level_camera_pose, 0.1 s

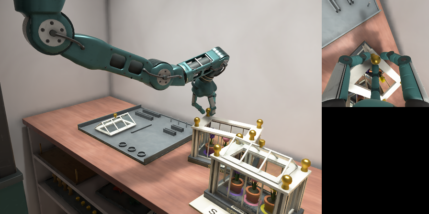R 210 387 1049, 27 93 23, 95 -22 -23, 29, tips 0 -23 153, 20 11 152, -19 11 152. Base. Camera 573, 1 34 94, 100 -2 0
R553597512527593523595478477029t500500500i500500500m500500500 B500500500

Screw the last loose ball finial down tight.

R552597513521593529598478501029t500501500m500499500
